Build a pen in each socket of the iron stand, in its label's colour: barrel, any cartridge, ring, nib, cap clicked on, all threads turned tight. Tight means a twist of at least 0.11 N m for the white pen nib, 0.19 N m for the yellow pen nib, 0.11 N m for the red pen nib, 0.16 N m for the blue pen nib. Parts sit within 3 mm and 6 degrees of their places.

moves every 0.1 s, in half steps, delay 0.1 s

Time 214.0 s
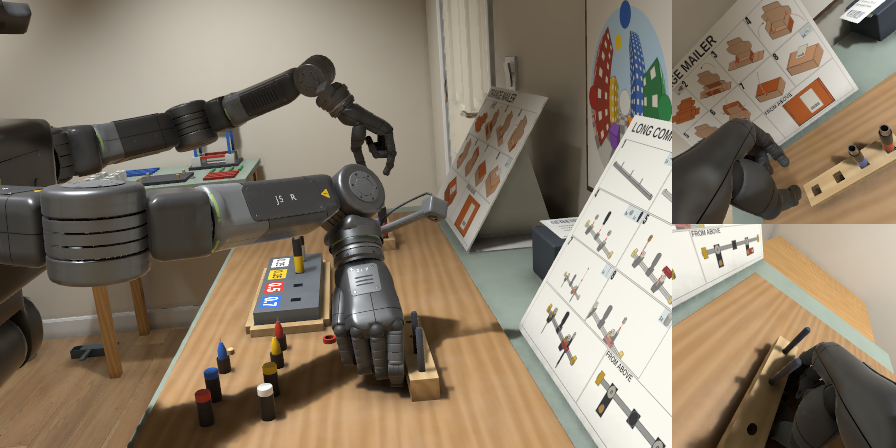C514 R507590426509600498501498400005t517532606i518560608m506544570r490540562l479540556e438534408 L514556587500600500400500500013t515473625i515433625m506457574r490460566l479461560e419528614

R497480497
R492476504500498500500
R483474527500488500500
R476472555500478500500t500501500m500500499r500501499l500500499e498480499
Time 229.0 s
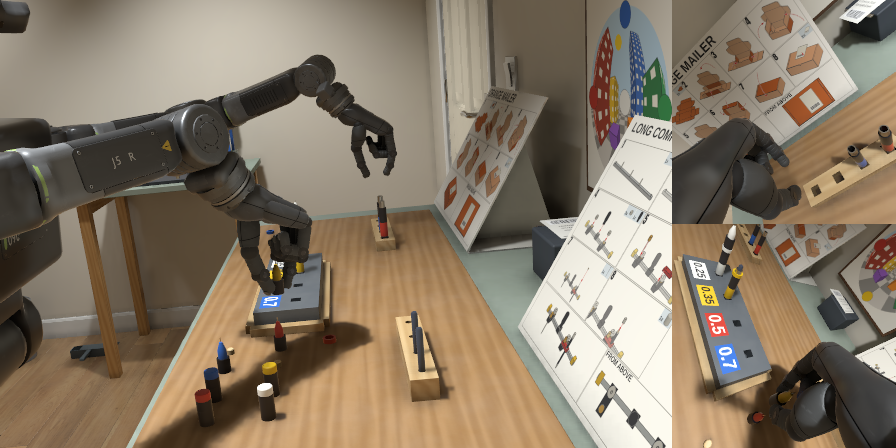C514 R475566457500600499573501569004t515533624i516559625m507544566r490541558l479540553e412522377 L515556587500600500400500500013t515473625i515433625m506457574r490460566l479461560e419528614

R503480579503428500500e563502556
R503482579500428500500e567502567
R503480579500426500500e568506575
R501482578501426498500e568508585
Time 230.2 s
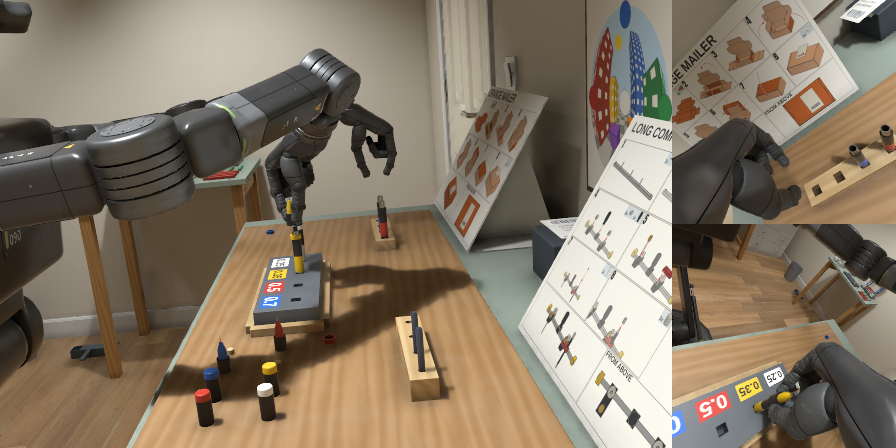C514 R477556505499600500439499579004t516533624i516559625m507545564r490542558l478541552e444522432 L515556588500600500400500500013t515473625i515433625m506457574r490460566l479461560e419527614

R499498502500498500500
hold
hold
hold
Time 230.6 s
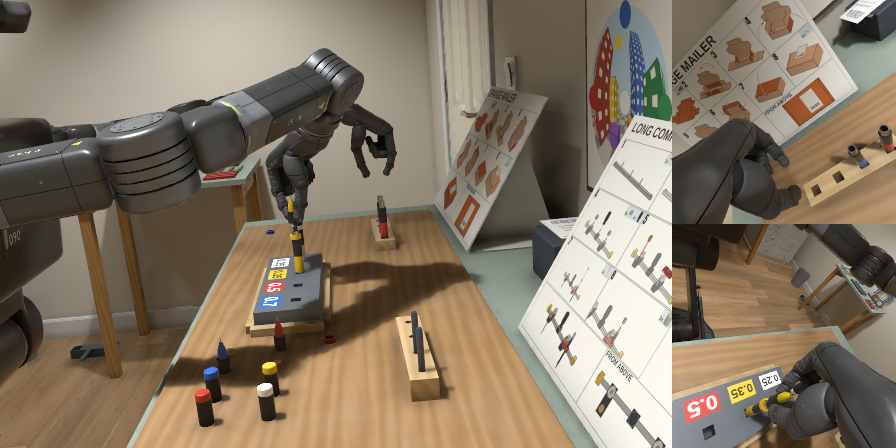C514 R477556507499600500436499576004t516533624i516559625m507545564r490542558l478541552e445522436 L515556587500600500400500500013t515473625i515433625m506457574r490460566l479461560e419527614

hold
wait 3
R498496496
R499496494
Rt500508498r500501500
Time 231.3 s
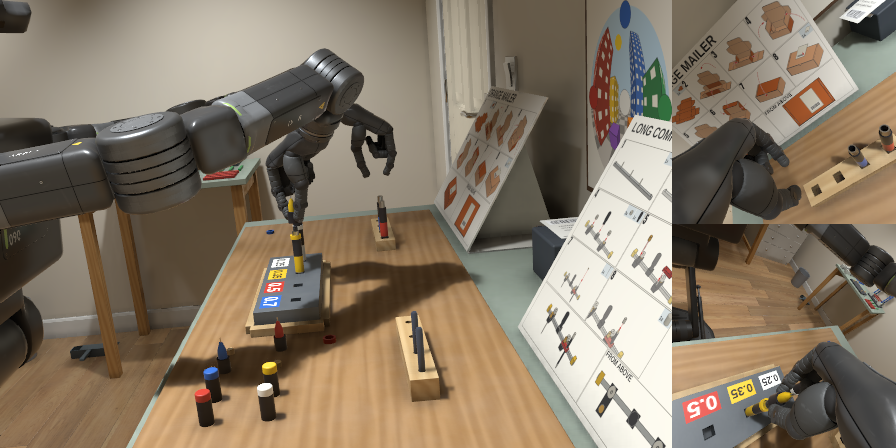C514 R477556507500600500436500577004t516533624i516559625m507545564r490542558l478541552e445522436 L515556587500600500400500500013t515473625i515433625m506457574r490460566l479461560e419527614

hold
R497498497
hold
hold
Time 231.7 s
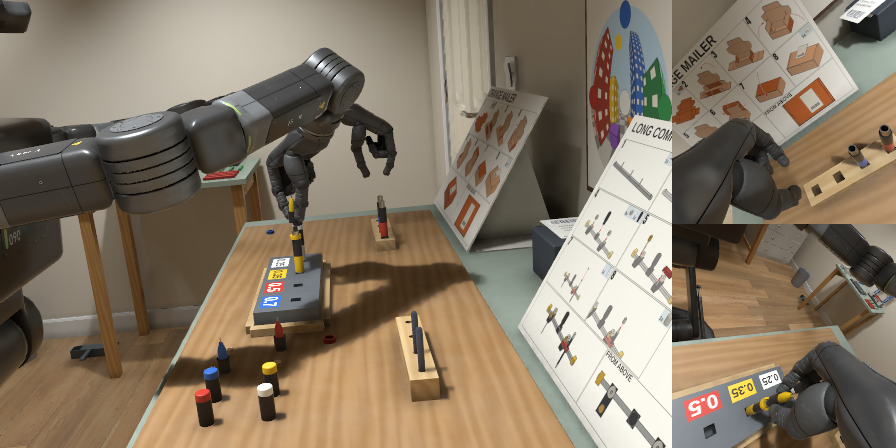C514 R477556507500600500436500577004t515533624i516559625m507545564r490542558l478541552e445522435 L515556587500600500400500500013t515473625i515433625m506457574r490460566l479461560e419527614

R498500499
R498502499
R497504500
R497508500
R498510499
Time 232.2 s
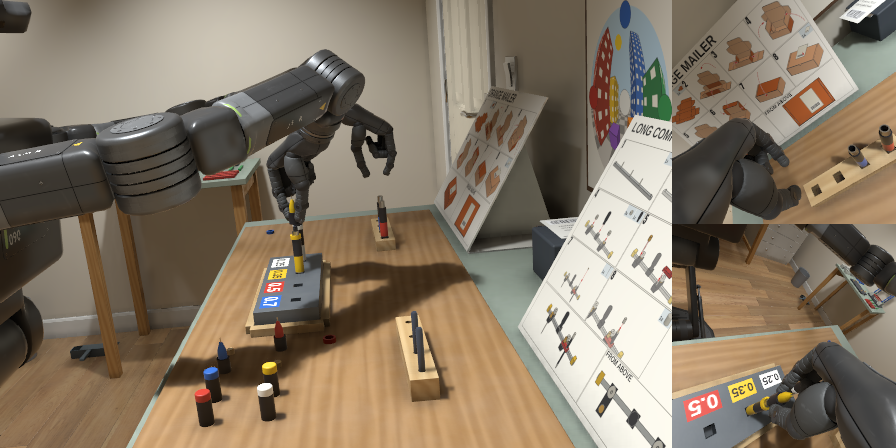C514 R477557507500600500436499577004t515533624i516559625m507545564r490542558l478541552e445522436 L515556587500600500400500500013t515473625i515433625m506457574r490460566l479461560e419527614

R498510499
R497508497
R497510497
R497510497
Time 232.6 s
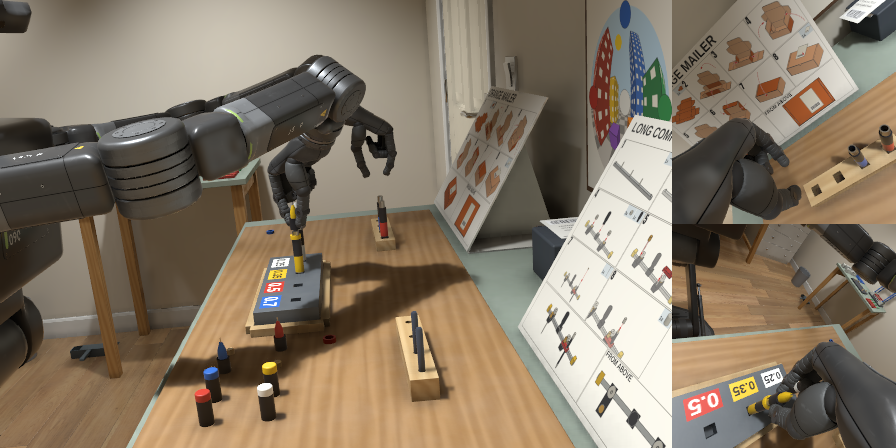C514 R477559507500600500436500577004t515533624i516559625m507545564r490542558l478541552e445524436 L515556587500600500400500500013t515473625i515433625m506457574r490460566l479461560e419527614

R498506499
R498496499
hold
R497494497
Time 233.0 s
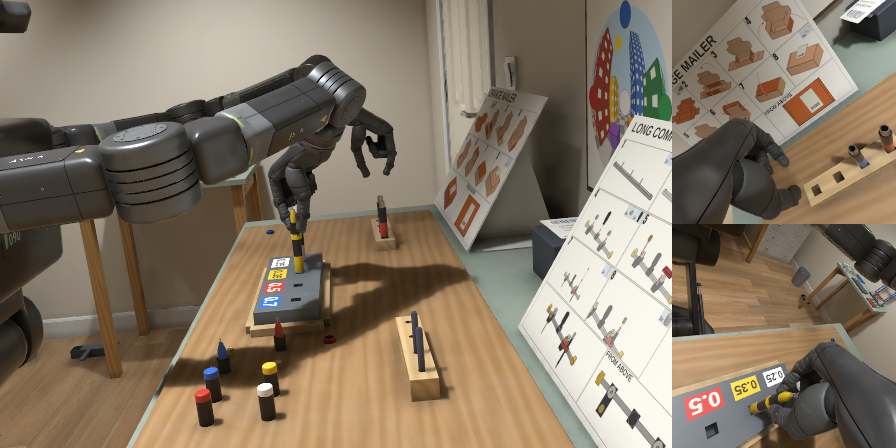C514 R478560507499600500436500577004t515533624i516559625m507545564r490542558l478541552e445525435 L515556587500600500400500500013t515473625i515433625m506457574r490460566l479461560e419527614

hold
hold
hold
R498500499498506499500t501509497i501492498
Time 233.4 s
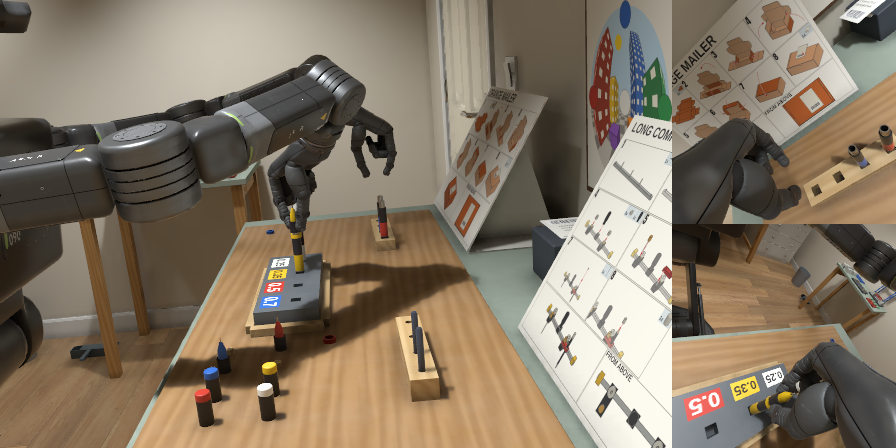C514 R477560507500600500436500577004t515533624i516559625m507545564r490542558l478541552e445524435 L515556587500600500400500500013t515473625i515433625m506457574r490460566l479461560e419527614

R498502499498518499500t502511496i502490497r500500499
R497502497500556497500t502512496m500500499
R497500495501594498500i502488496l500501499e481492405
R497498495501608498500r500501499
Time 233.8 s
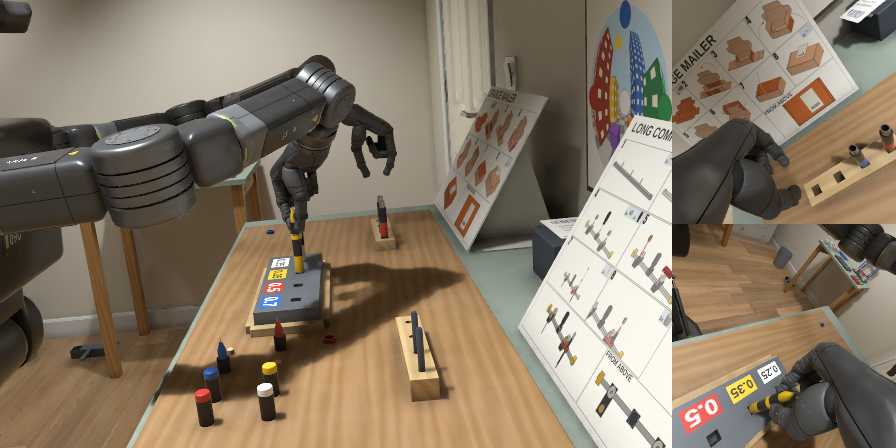C514 R478561508501600499458501591003t515534624i516559626m507545564r490542557l478541552e444525430 L515557588500600500400500500013t515473625i515433625m506457574r490460566l479461560e419527614

R495498496501606498500m500500499e472450426
R496498499503600500500
R497498497502592501500e475430470
R497498497502588501500
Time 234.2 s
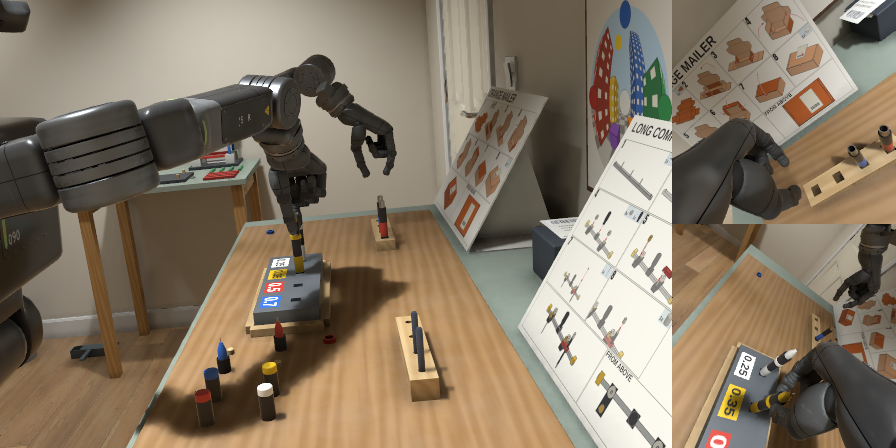C514 R477561507500600499528501596003t515534624i516559625m507545563r490543556l478542551e439516414 L514556587500600500400500500013t515473625i515433625m506457574r490460566l479461560e419527614

R497498497500586500500
R496498499500586500500e493448525
R497498500500590500500e508484535
R497500500500600500500
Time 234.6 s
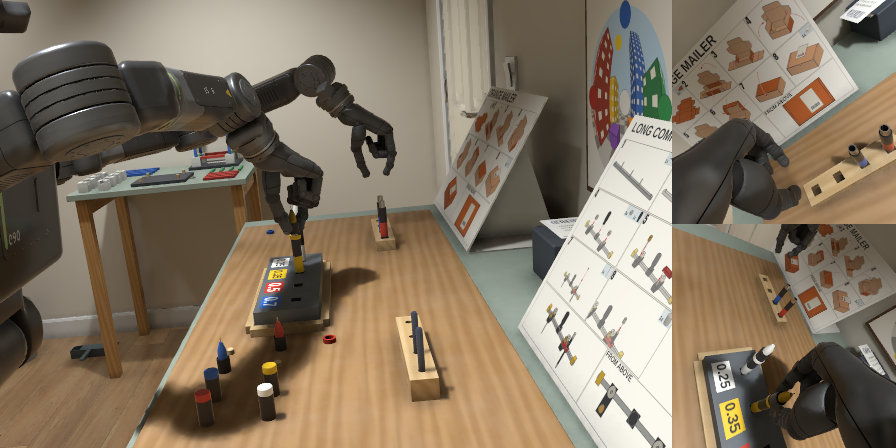C514 R477561507499600499578501563003t515534624i516559625m507545563r490543556l478542551e436503415 L514557587500600500400500500013t515473625i515433625m506457574r490460566l479461560e419528614

R497498500500610500500
R497498500500618500500
R497498500498620499500e509476610
R497498500498622499500
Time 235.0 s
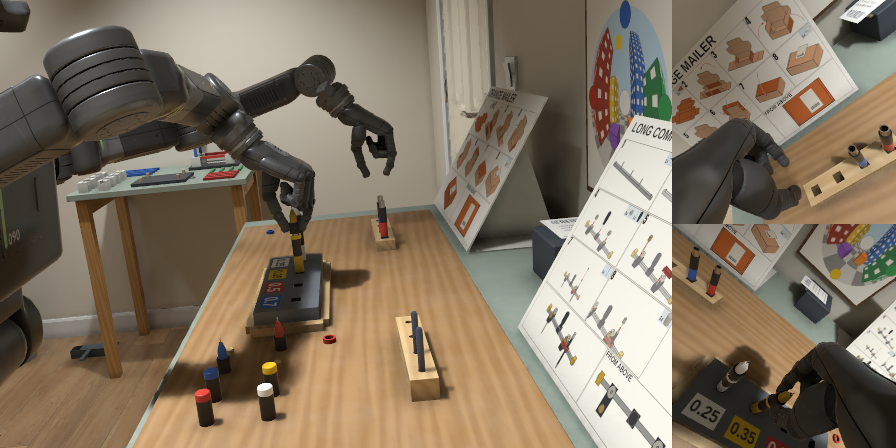C514 R477561507499600501600501491003t515534624i516559625m507545563r490543556l478542551e439500429 L515556587500600500400500500013t515473625i515433625m506457574r490460566l479461560e419527614

R497498500500622500500
R496500499500622503500e511540604
R496500499500616503500
R494500498499580502500t503511497
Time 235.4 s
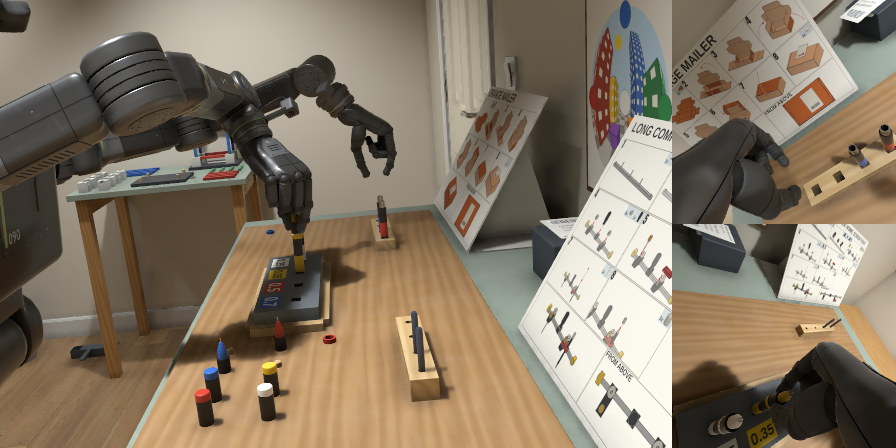C514 R477561507500600501559500420003t515534624i516559625m507545563r490543556l478542551e440501450 L515557587500600500400500500013t515473625i515433625m506457574r490460566l479461560e419527614

R496498499499534502500
hold
hold
hold
